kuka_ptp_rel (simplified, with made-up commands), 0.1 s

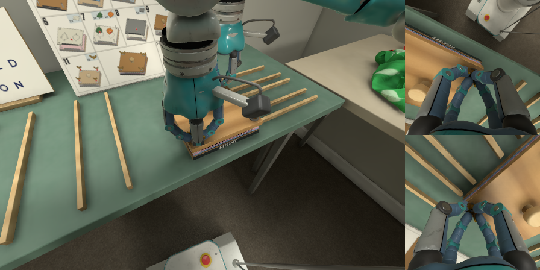R joints 46 32 -44 91 -126 100 133, 471 -192 857, 0 -1 -100, -14 99 -1, 16, tips 0 -15 123, 11 0 121, 0 14 123, -9 0 121. L joints 94 4 -101 87 -89 61 -90, 325 -77 858, 0 -1 -100, -98 19 0, 2, tips 0 7 120, 13 0 123, 0 -8 121, -13 0 123. Torso joints 487. Base. Head -20 50. Camera 149 -26 1076, 60 -22 -77, -34 -94 0

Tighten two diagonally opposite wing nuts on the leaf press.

R: GRIP(24.2)
R: SET_thumb({thumb_x 0.0, thumb_y -2.3, thumb_z 0.0})
R: SET_index({index_x 2.2, index_y 0.0, index_z 0.9})
R: SET_middle({middle_x 0.0, middle_y 2.1, middle_z 0.2})
R: SET_ring({ring_x -2.2, ring_y 0.0, ring_z 1.2})
L: GRIP(22.9)
L: SET_thumb({thumb_x 0.0, thumb_y 3.1, thumb_z 0.9})
L: SET_index({index_x 4.1, index_y 0.0, index_z 1.0})
L: SET_middle({middle_x 0.0, middle_y -4.0, middle_z 0.9})
L: SET_ring({ring_x -5.2, ring_y 0.0, ring_z 1.1})
